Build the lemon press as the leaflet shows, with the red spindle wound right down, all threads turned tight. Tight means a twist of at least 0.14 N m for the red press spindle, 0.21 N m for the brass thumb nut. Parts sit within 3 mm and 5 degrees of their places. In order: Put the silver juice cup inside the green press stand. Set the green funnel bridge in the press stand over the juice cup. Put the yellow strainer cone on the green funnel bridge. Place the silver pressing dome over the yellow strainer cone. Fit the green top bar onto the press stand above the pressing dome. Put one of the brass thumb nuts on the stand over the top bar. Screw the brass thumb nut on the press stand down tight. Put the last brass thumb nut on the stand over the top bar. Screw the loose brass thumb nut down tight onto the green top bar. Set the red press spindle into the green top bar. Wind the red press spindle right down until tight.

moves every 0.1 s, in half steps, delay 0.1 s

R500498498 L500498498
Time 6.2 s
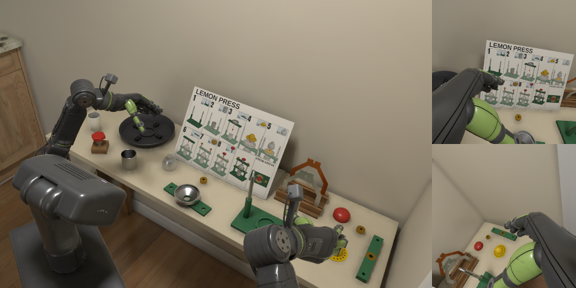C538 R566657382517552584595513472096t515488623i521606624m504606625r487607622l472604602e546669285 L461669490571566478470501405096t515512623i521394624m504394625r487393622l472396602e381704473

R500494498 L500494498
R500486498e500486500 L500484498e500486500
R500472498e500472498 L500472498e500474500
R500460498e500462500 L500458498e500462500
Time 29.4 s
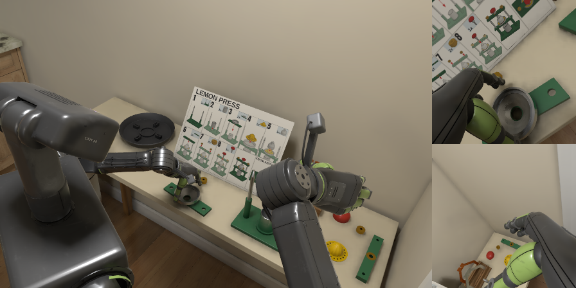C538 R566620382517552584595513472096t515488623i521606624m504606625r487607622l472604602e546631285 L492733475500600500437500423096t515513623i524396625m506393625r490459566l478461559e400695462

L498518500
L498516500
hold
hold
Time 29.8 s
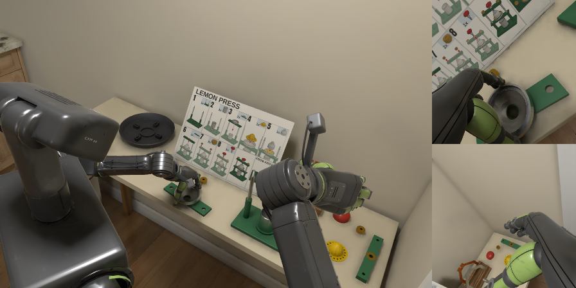C538 R567620382517552584595513472096t515488623i521606624m504606625r487607622l472604602e546631285 L492737475500600499437500423096t515513623i524396625m506393625r490459566l478461559e399696461

L498498500
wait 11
Lt500490502i500505501m500505500
Li500505501
Lt500491501i500503500m500505500
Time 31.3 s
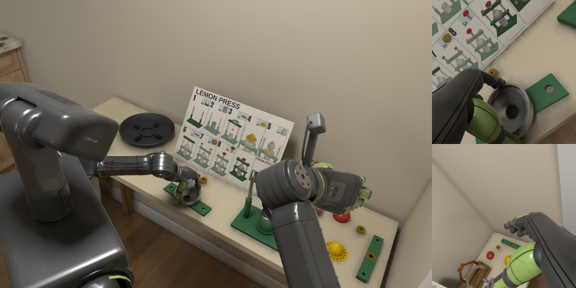C538 R567620382517552584595513472096t515488623i521606624m504606625r487607622l472604602e546631285 L492737475501600500437500423095t515508624i524400626m506396625r490459566l478461559e399696461

Lt500499500i500496499m500505500
Lm500505500
Lm500505500
Lm500505500
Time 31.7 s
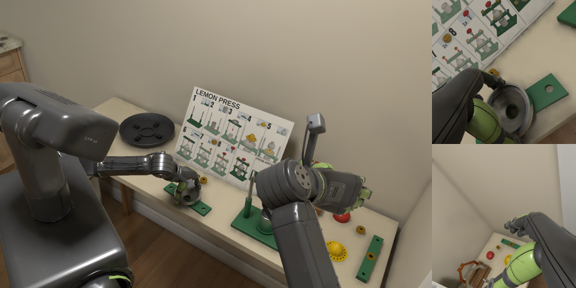C538 R566620382517552584595513472096t515488623i521606624m504606625r487607622l472604602e546631285 L492737475501600500437500423092t515507624i524397625m506402625r490459566l478461559e399696461

Lt500494501i500501500m500502500
Lt500485502i500505501m500505500r500500498l501500499
Lt500477502i499509502m500509500r500500497l501500497
Lt500475502i499509503m500512500
Lt500477501i499509502m500515500r500500497l501500497
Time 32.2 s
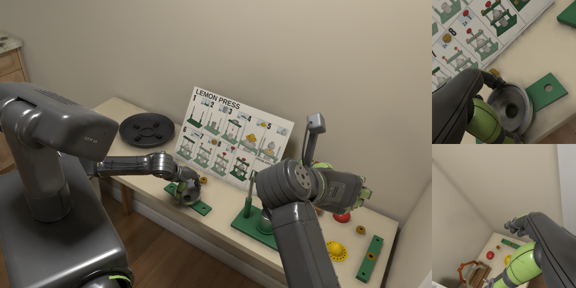C538 R566620382517552584595513472096t515488623i521606624m504606625r487607622l472604602e546631285 L492737475500600500437500423087t516503625i524400626m506402625r490459564l479461558e399696461

Lr500500497
Ll500499498
Lt500475501i500509502m500512499r500500497l500500498
L500486496502500498500
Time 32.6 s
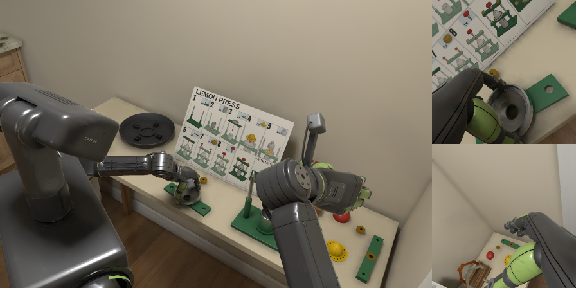C538 R567620382517552584595513472096t515488623i521606624m504606625r487607622l472604602e546631285 L492737475501600500437500423087t515504624i523401626m506404626r490460561l479460555e399696461

L503464492504500497500r500499497l500499498
L514444484509498489500
L526430471515498480500
L535428458517498476500i499507501r499499498l500499499
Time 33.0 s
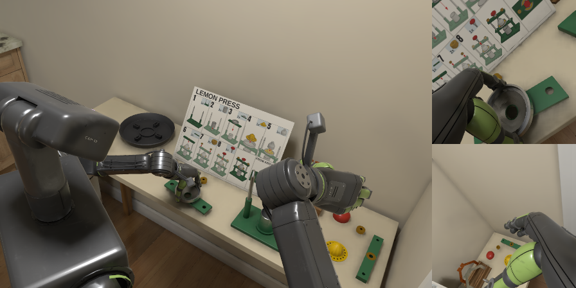C538 R567620382517552584595513472096t515488623i521606624m504606625r487607622l472604602e546631285 L493731474504600503437505422087t514504624i524401626m506404625r490459558l479459552e400696461

L542428451515498478500
L546430449510498481500e556520489
L550432450506498483500e568516490
L550432450501498488500e580512487
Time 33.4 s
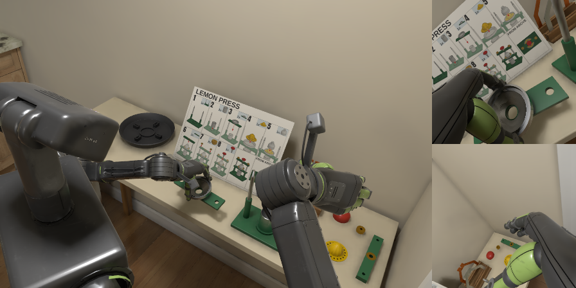C538 R566620382517552584595513472096t515488623i521606624m504606625r487607622l472604602e546631285 L503716465521597514441523423087t514504624i524401626m506404625r490458556l478458551e407700459

L550432450497500492500t502474501i498507501r500499499e590508487
L550430450497500494500e596500485
L550432450497498496500e601494482
L550430450495498495500e601484478
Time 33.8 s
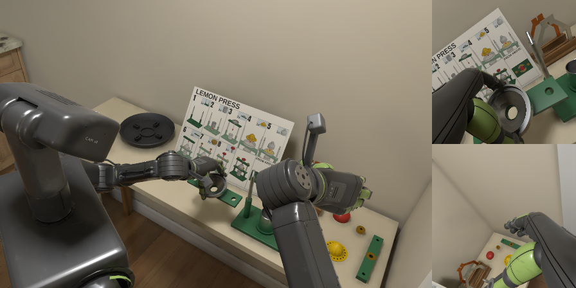C538 R567620382517552584595513472096t515488623i521606624m504606625r487607622l472604602e546631285 L514703454527595513444527422087t515504624i523401626m506404625r490457556l478458551e426702456

L550432450495498495500e598478475
L550432452495498495500e594472475
L552432454
L556432456496500498500
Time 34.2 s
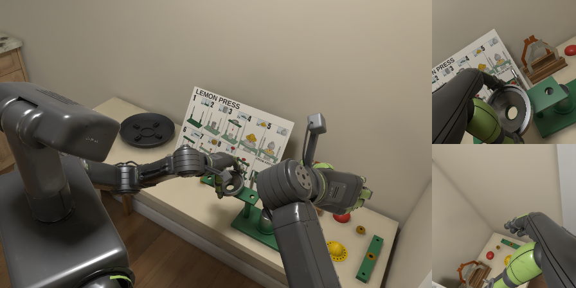C538 R567620382517552584595513472096t515488623i521606624m504606625r487607622l472604602e546631285 L526689444530595510446526420087t515504624i523401626m506404625r490457556l478458551e447698450

L561434463496498500500
L569440478494498503500
L577450497495498509500
L577466517494498515500e559426491
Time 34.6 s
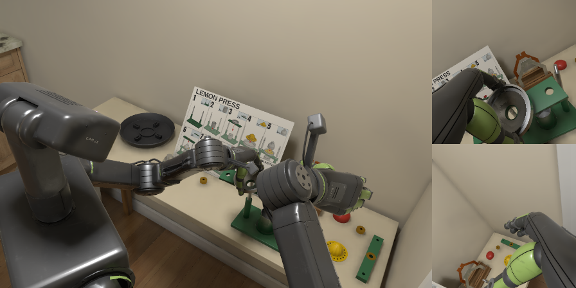C538 R567620381517552584595513472096t515488623i521606624m504606625r487607622l472604602e546631285 L540676436529595508447523419087t515504624i523401626m506404625r490457556l478458551e465688443

L571482533493498521500e545416509
L562496540493498523500e537416512
L548504536493498525500e532420506
L533512526493498521500e522438501
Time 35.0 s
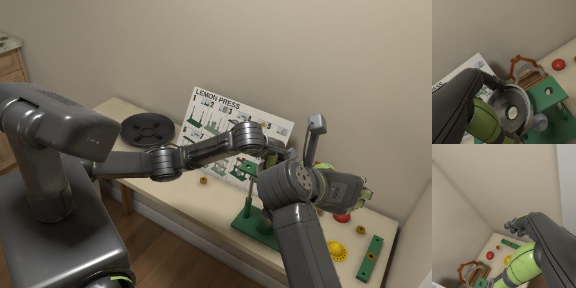C538 R567620382517552584595513472096t515488623i521606624m504606625r487607622l472604602e546631285 L555672441514599504445511417087t515504624i523401626m506404625r490457556l478458551e476671443

L518518516496498514500e512466497
L507520511497500506500e504492498
Le502498500
L498498504500500500500
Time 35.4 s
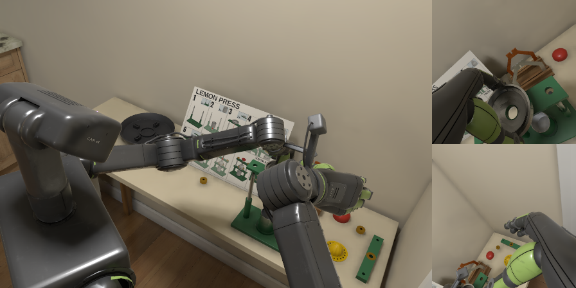C538 R567620381517552584595513472096t515488623i521606624m504606625r487607622l472604602e546631285 L561677445501600501446502416087t515504624i523401626m506404625r490457556l478458551e479663443

hold
L496496500
hold
hold
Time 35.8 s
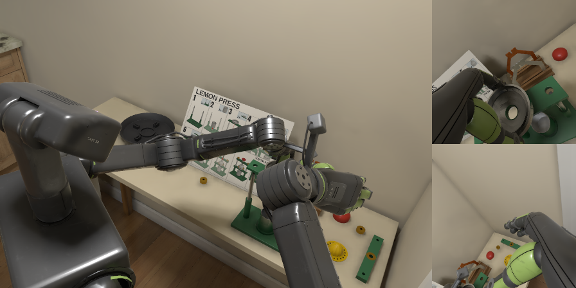C538 R567620382517552584595513472096t515488623i521606624m504606625r487607622l472604602e546631285 L561677445501600501445502416087t515504624i523401626m506404625r490457556l478458551e479663443

L494502501498498496500
L492508501499498492500e488510513
L492516501e488508515
L494518501e493502511
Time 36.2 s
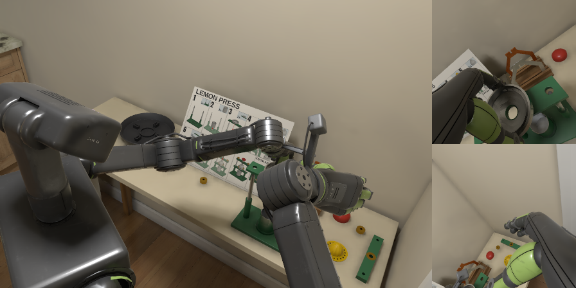C538 R567620381517552584595513472096t515488623i521606624m504606625r487607622l472604602e546631285 L560678445504600501446503416087t515504624i523401626m506404625r490457556l478458551e478664444

L496520500
L498518500
L498520500t500475501m501511500
L496518502
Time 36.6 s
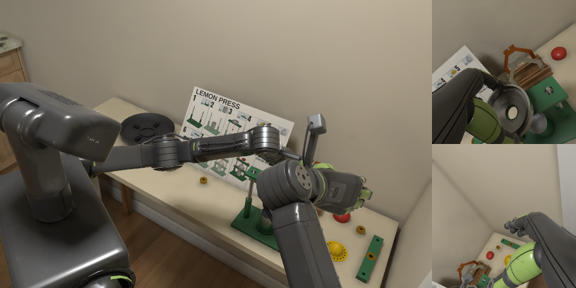C538 R567620382517552584595513472096t515488623i521606624m504606625r487607622l472604602e546631285 L560684445505600501446503416087t515504624i523401626m506404625r490457556l478458551e476666446

L496510502
hold
hold
hold
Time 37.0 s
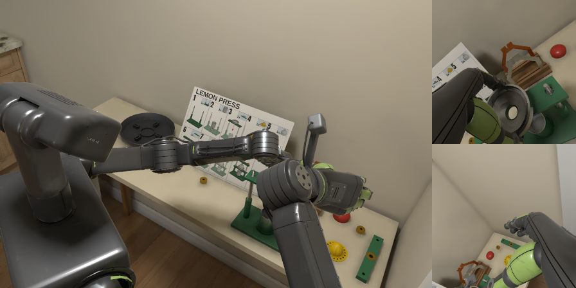C538 R567620381517552584595513472096t515488623i521606624m504606625r487607622l472604602e546631285 L560687445505600500446503416087t515504624i523401626m506404626r490457556l478458551e476668446

hold
hold
L494494501
hold
L494494501
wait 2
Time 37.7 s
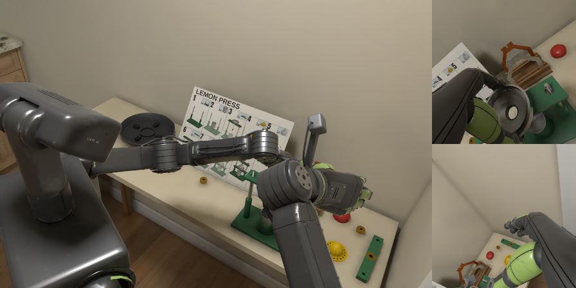C538 R567620382517552584595513472096t515488623i521606624m504606625r487607622l472604602e546631285 L560687445505600500446503416087t515504624i523401626m506404626r490457556l478458551e476668446

L498518500
L500540500
L498556500
L498558500502500500500
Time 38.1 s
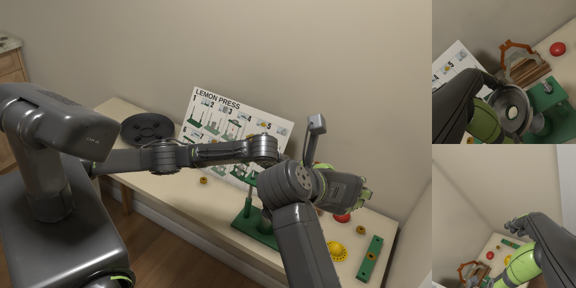C538 R567620381517552584595513472096t515488623i521606624m504606625r487607622l472604602e546631285 L560691445504600500446503416087t514504624i523401626m506404626r490457556l478458551e475670446

L496562502
L496558502
L496552502
L498542502
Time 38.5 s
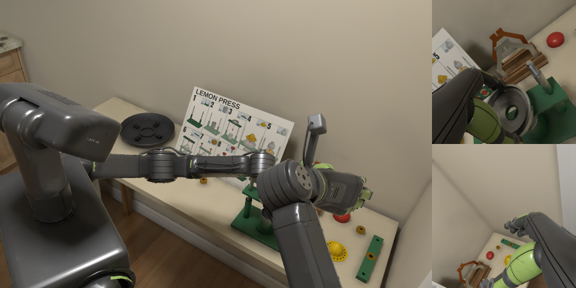C538 R567620381517552584595513472096t515488623i521606624m504606625r487607622l472604602e546631285 L560705445504600501446503416086t515504624i523402626m506404626r490457556l478458551e472677444

L496522500
hold
hold
hold
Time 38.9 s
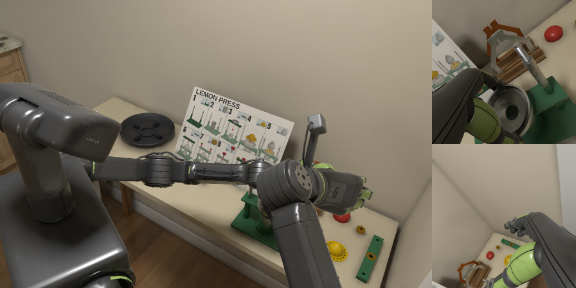C538 R567620381517552584595513472096t515488623i521606624m504606625r487607622l472604602e546631285 L560711445504600501446503416086t515504624i523402626m506404626r490457556l478458551e471680443

hold
Ri501500500r500492501l500499501
Ri502500500m501500500r500462496l502480507
Rm502500500r502437471l505448498
Ri502500500m502500500r502447450l507438471
Rr502474452l505459452
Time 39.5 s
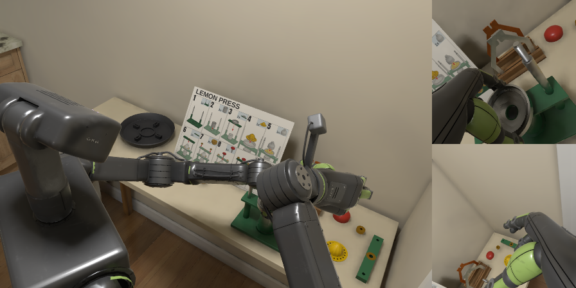C538 R567620381517552584595513472096t515488623i523605624m505606625r488552606l475565607e546631285 L560711445504600501446503416086t515504624i523402626m506404626r490457556l478458551e471680443

Rr501496473l502487464
Rl500500483
Rr500500497 Lt502474501i499506501m501512499
Rl500501497
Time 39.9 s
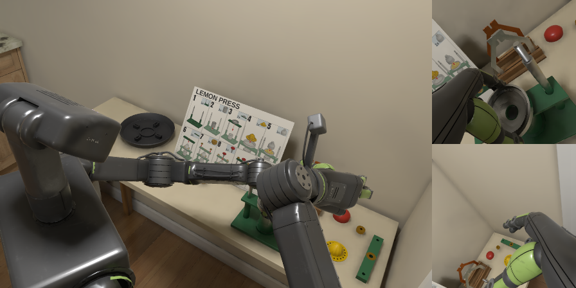C538 R567620381517552584595513472096t515488623i524605624m506606625r490540567l478538562e546631285 L560711445504600501446503416086t515504624i523402626m506404626r490457556l478458551e471680443

R491498505502498502500r500500499l501500498
R487500509505496507500l501501499
R482504514509492511500
R474504519510490515500e500502500
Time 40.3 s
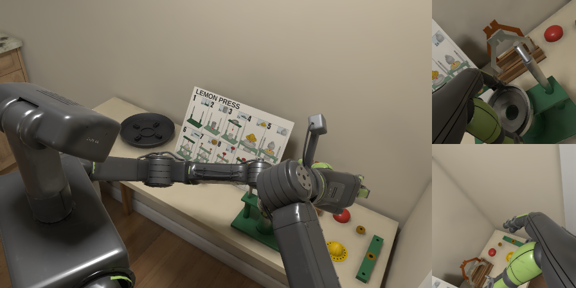C538 R565620383514550585595517475096t515488623i524605624m506606625r490540566l479539560e546632285 L560711445504600501446503416086t515504624i523402626m506404626r490457556l478458551e471680443

R467504524514488522500e498498496
R458504527517484528500e498502496
R452502529520482535500e499504494
R446500530523482541500e498504496
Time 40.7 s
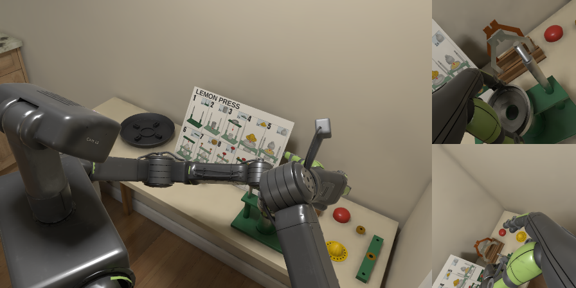C538 R558621388497541591592536487096t515488623i524605624m506606625r490540566l479539560e546632285 L560711445504600501446503416086t515504624i523402626m506404626r490457556l478458551e471680443

R440494531527482547500e499506492
R434488528530480554500e499510494
R430478526531482562500e499508494
R429470522532482570500e499510494
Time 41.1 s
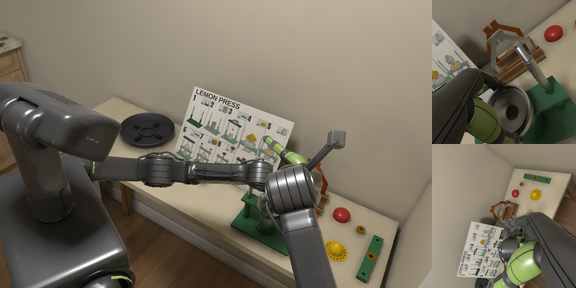C538 R544619395473516595573568509096t515488623i524605624m506606625r490540566l479539560e546633283 L560711445504600501446503416086t515504624i523402626m506404626r490457556l478458551e471680443

R432458516533482576500e497508492
R440444511532484584500e497506492
R451434504531486592500e498510496
R464426498531488598500e497510490
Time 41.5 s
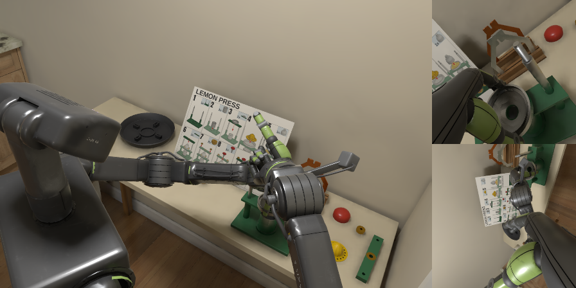C538 R531608398466474590521591534096t515488623i524605624m506606625r490540566l479539560e545634281 L560711445504600501446503416086t515504624i523402626m506404626r490457556l478458551e471680443

R481420494530490602500e497510490
R501418488527490608500e497510492
R522420486527492612500e499512494
R542424485527494614500e499510494
